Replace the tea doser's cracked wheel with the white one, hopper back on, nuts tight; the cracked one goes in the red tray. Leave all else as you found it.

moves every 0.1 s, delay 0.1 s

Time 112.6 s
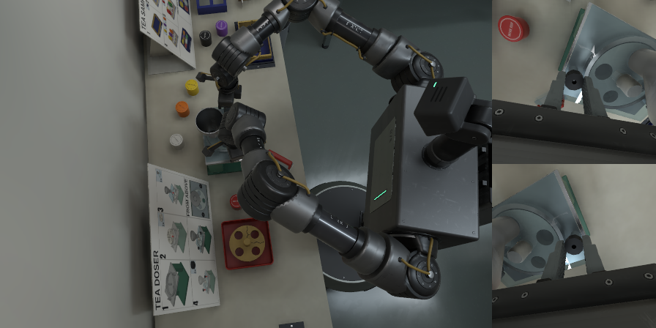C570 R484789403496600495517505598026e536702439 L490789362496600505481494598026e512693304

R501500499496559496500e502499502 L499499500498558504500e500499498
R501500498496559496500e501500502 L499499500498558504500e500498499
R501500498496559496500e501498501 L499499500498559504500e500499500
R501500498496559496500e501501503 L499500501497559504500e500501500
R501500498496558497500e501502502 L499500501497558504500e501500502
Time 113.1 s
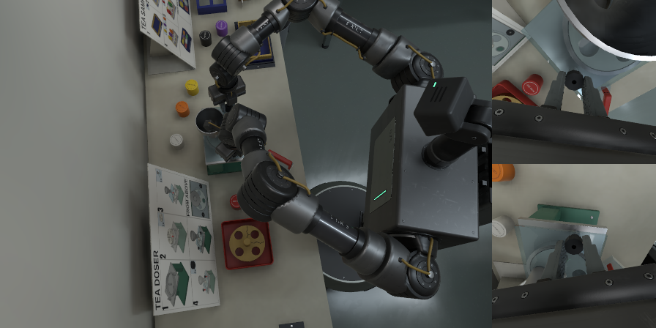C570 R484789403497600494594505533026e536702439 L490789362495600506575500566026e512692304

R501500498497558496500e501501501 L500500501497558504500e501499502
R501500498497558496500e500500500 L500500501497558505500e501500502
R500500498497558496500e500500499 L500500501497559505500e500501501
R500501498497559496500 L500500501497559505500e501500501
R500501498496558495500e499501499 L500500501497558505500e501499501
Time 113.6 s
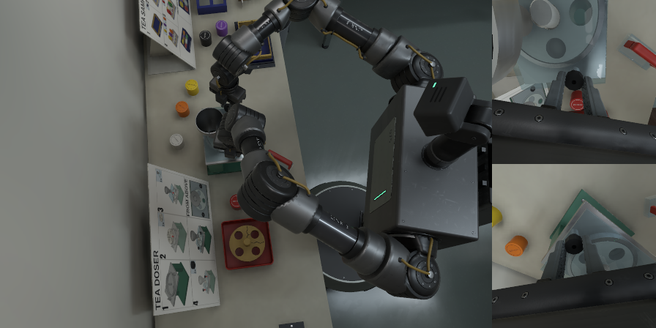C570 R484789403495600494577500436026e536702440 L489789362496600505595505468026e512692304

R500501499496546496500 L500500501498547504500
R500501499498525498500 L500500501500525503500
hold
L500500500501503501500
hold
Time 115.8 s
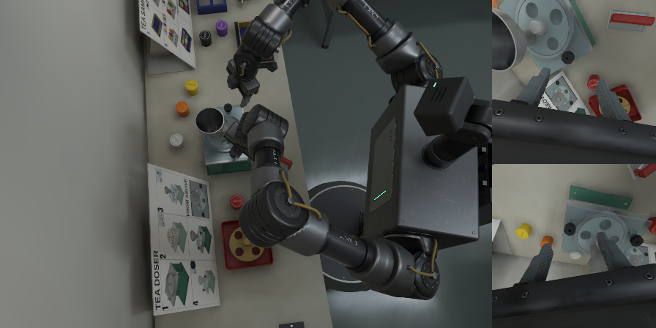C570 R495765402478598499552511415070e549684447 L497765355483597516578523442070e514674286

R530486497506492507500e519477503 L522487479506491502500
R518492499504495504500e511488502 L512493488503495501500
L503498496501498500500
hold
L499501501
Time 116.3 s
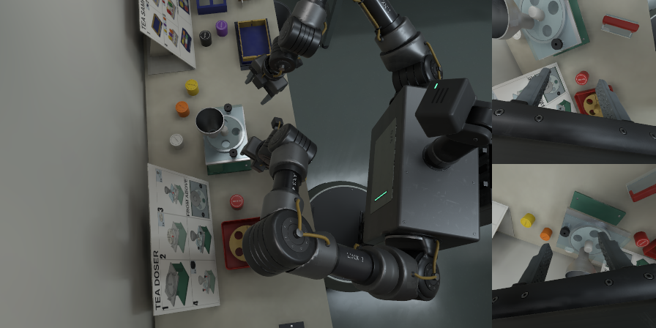C570 R507759401467594503560524424070e557675450 L506759346476594523584532456070e516668274

hold
hold
hold
hold
hold
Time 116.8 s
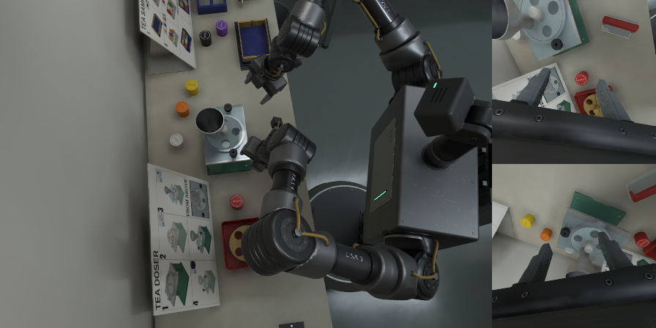C570 R507759401468595503560523424070e557675450 L506759346476594522584532456070e515669274

hold
hold
hold
hold
hold
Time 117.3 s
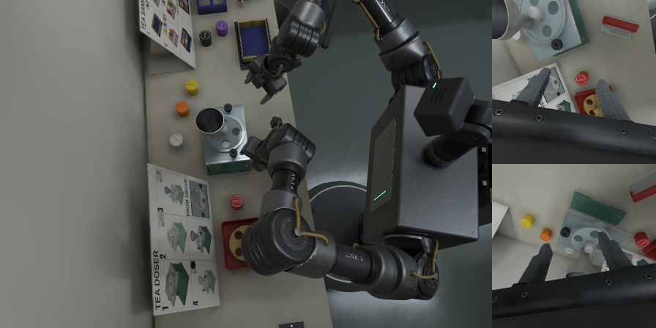C570 R507759401468595503560523424070e557675450 L506759346476595522584532456070e515669274

hold
hold
hold
hold
hold
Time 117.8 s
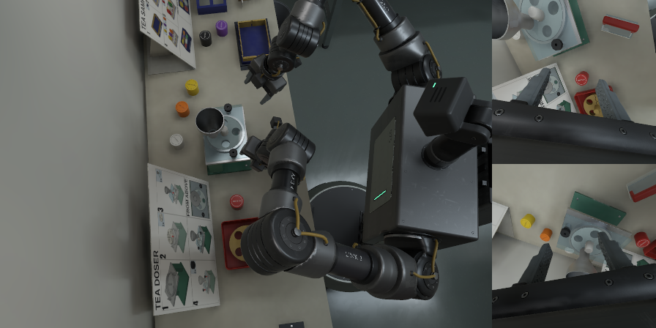C570 R507759401468595503560523424070e557675450 L506759346476595522584532456070e515669274

done
